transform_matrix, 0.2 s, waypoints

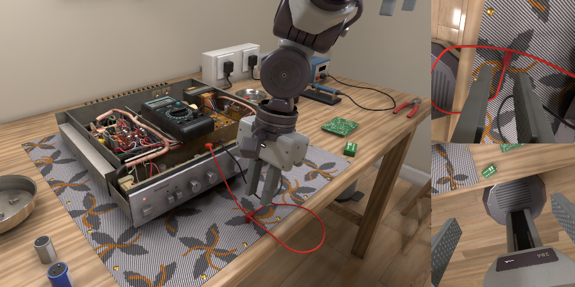R 377 6 330, 0 0 -100, 0 -100 0, 104. L 387 399 44, 0 17 -99, 100 -1 0, 24. Camera 137 730 400, 63 -58 -51, -68 -74 0
right matrix: 1.000 0.000 -0.002 0.377 0.000 -1.000 -0.002 0.006 -0.002 0.002 -1.000 0.330; gripper: 0.104
left matrix: 0.008 1.000 0.005 0.387 0.985 -0.009 0.170 0.399 0.170 0.003 -0.985 0.044; gripper: 0.024

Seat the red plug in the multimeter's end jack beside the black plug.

right matrix: 1.000 0.000 -0.001 0.377 0.000 -1.000 -0.001 0.006 -0.001 0.001 -1.000 0.330
left matrix: 0.016 1.000 0.007 0.389 0.979 -0.017 0.205 0.401 0.205 0.004 -0.979 0.022
